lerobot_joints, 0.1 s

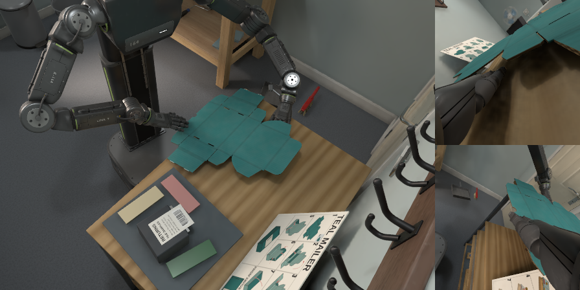R joints 34 55 -87 128 28 -37 15, 287 -66 789, 3 7 -100, 35 93 7, 25, tips 46 87 63, 23 121 81, 4 129 85, -15 122 81, -33 101 74. L joints 32 51 -49 67 123 -44 -83, 545 295 790, 18 -26 -95, -55 78 -31, 25, tips 47 -87 62, 23 -120 82, 4 -129 86, -15 -121 82, -33 -101 74. Torso joints 747. Base. Camera 996 -455 1868, -40 39 -83, 62 78 7
{"right_j1.pos": 34.4, "right_j2.pos": 54.7, "right_j3.pos": -87.0, "right_j4.pos": 128.0, "right_j5.pos": 27.9, "right_j6.pos": -37.1, "right_j7.pos": 14.6, "right_grip.pos": 31, "right_thumb_x.pos": 46.5, "right_thumb_y.pos": 87.2, "right_thumb_z.pos": 62.6, "right_index_x.pos": 22.5, "right_index_y.pos": 120.5, "right_index_z.pos": 81.3, "right_middle_x.pos": 4.1, "right_middle_y.pos": 128.9, "right_middle_z.pos": 85.2, "right_ring_x.pos": -14.8, "right_ring_y.pos": 122.5, "right_ring_z.pos": 81.4, "right_little_x.pos": -32.9, "right_little_y.pos": 101.4, "right_little_z.pos": 74.0, "left_j1.pos": 32.3, "left_j2.pos": 50.9, "left_j3.pos": -48.8, "left_j4.pos": 67.0, "left_j5.pos": 122.6, "left_j6.pos": -43.6, "left_j7.pos": -82.8, "left_grip.pos": 31, "left_thumb_x.pos": 46.8, "left_thumb_y.pos": -87.3, "left_thumb_z.pos": 62.2, "left_index_x.pos": 23.0, "left_index_y.pos": -119.9, "left_index_z.pos": 81.6, "left_middle_x.pos": 3.8, "left_middle_y.pos": -129.2, "left_middle_z.pos": 85.6, "left_ring_x.pos": -14.8, "left_ring_y.pos": -121.2, "left_ring_z.pos": 81.5, "left_little_x.pos": -33.3, "left_little_y.pos": -100.9, "left_little_z.pos": 74.5, "t1.pos": 747.4, "forward.pos": 0.0, "left.pos": 0.0, "turn_left.pos": 0.0}

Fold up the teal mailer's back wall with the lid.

{"right_j1.pos": 35.2, "right_j2.pos": 54.9, "right_j3.pos": -86.9, "right_j4.pos": 128.9, "right_j5.pos": 28.8, "right_j6.pos": -38.2, "right_j7.pos": 14.6, "right_grip.pos": 30, "right_thumb_x.pos": 46.4, "right_thumb_y.pos": 87.0, "right_thumb_z.pos": 62.6, "right_index_x.pos": 22.5, "right_index_y.pos": 120.7, "right_index_z.pos": 81.1, "right_middle_x.pos": 4.1, "right_middle_y.pos": 128.7, "right_middle_z.pos": 85.5, "right_ring_x.pos": -14.8, "right_ring_y.pos": 121.5, "right_ring_z.pos": 79.4, "right_little_x.pos": -33.4, "right_little_y.pos": 102.8, "right_little_z.pos": 71.7, "left_j1.pos": 35.5, "left_j2.pos": 47.1, "left_j3.pos": -50.9, "left_j4.pos": 64.5, "left_j5.pos": 121.3, "left_j6.pos": -42.9, "left_j7.pos": -81.8, "left_grip.pos": 30, "left_thumb_x.pos": 46.4, "left_thumb_y.pos": -86.8, "left_thumb_z.pos": 62.9, "left_index_x.pos": 23.0, "left_index_y.pos": -120.0, "left_index_z.pos": 81.4, "left_middle_x.pos": 3.9, "left_middle_y.pos": -128.3, "left_middle_z.pos": 86.5, "left_ring_x.pos": -14.9, "left_ring_y.pos": -121.3, "left_ring_z.pos": 81.5, "left_little_x.pos": -33.8, "left_little_y.pos": -102.9, "left_little_z.pos": 71.6, "t1.pos": 747.3, "forward.pos": 0.0, "left.pos": 0.0, "turn_left.pos": 0.0}
